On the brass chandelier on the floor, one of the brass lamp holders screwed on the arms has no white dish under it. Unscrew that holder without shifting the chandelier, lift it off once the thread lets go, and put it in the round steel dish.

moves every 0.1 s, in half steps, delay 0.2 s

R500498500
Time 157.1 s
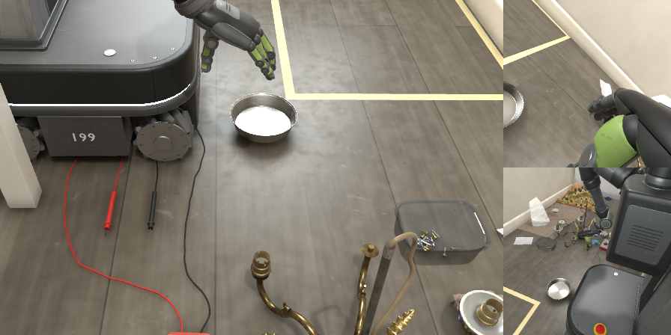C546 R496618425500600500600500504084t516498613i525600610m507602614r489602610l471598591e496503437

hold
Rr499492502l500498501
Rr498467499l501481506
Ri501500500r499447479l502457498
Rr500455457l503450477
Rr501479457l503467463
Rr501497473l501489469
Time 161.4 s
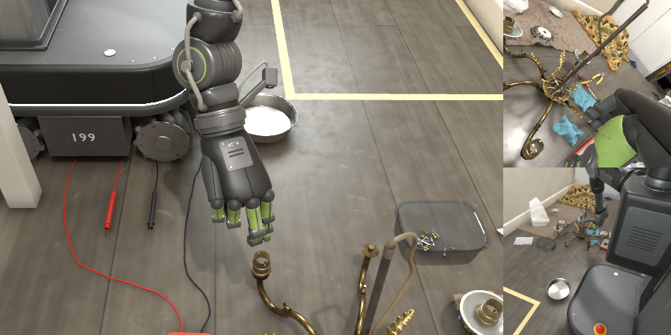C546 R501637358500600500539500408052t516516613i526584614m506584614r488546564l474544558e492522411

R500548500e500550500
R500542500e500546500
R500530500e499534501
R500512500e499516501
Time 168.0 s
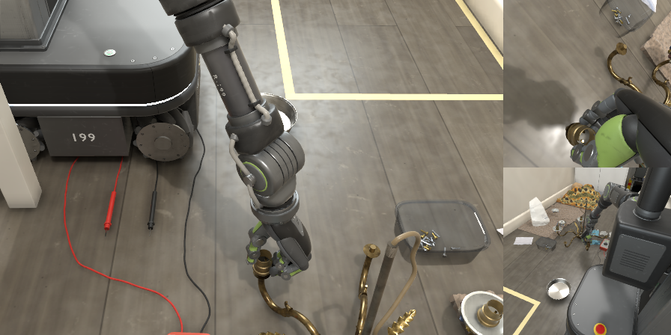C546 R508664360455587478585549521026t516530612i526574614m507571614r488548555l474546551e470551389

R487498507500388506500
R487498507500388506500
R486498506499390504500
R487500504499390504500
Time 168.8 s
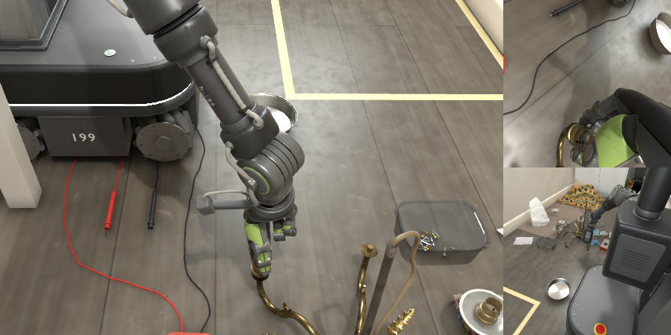C546 R507664360522586454478550584026t517530613i526574614m507570614r488548555l474546551e464553387

hold
R497498503
hold
hold
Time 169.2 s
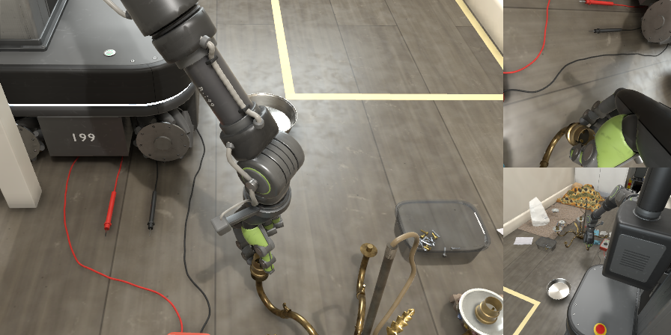C546 R507664361532586462457550575026t517529613i526573614m507570614r488548555l474546551e464553387

R497498503497500500500t502513497i499493500m500493498
R497498503497498500500t501500500i500499500m500499500
Rt500499500i500501500m500501500
Rt500499500i500502500m500502500
Rt500499499i500503500m500503500
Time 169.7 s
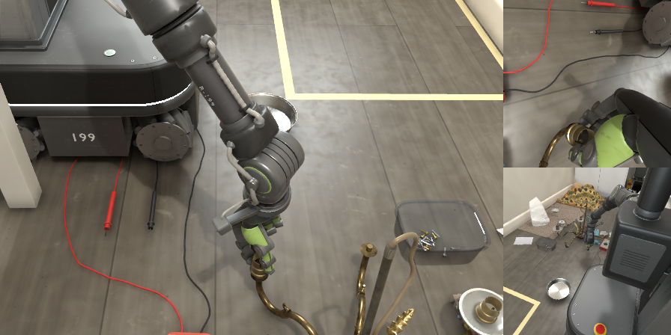C546 R507664361533586462456550575029t517527613i526574614m507570614r488548555l474546551e464553387

Rt500499499i500503500m500504500
Rt499495500i500505500m500508500r500499503l500499503
R500498500500504500500t499494500
R500498500500524500500i499502500r500499506l500499505
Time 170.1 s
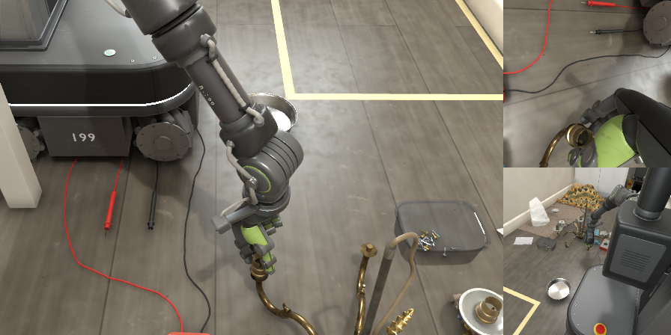C546 R506664361533586461456550575036t517524613i526578614m507575614r488548555l474546551e464553387

R501498499500552500500t500498500i499499500r500500504l500500503
R504498499500582500500i500499500r500500502
R506498500499604499500r500500503l500499502
R507498501499614499500l500499502
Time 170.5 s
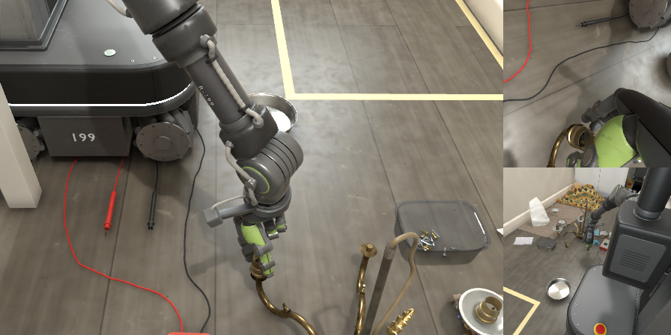C546 R506664360517586452484550585043t516520613i526579614m507580614r488547561l474545556e465553387

R507498501500616500500
R507498499500616500500l500500501e510498504
R507498496501618499500
R504498496501618499500
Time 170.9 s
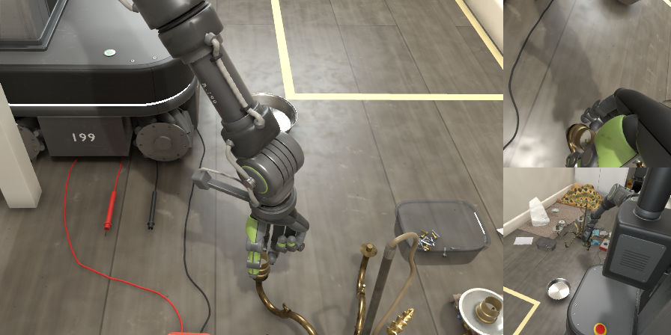C546 R507664360477586454552551569043t516520613i526579614m507580614r488547563l474544558e467552388

R504498496500618500500
R503496494499616499500
R501498493499616499500
R499498493500616500500
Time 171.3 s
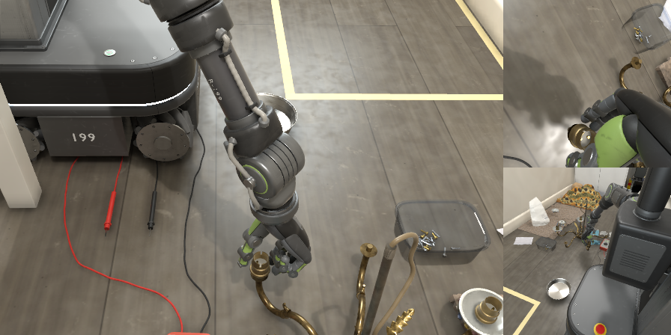C546 R507664360451586487586550507043t516520613i526579614m507580614r488547563l474544558e472550390

R499498493500618500500
R497498494499616499500
R496498496499616499500
R493498496500616500500
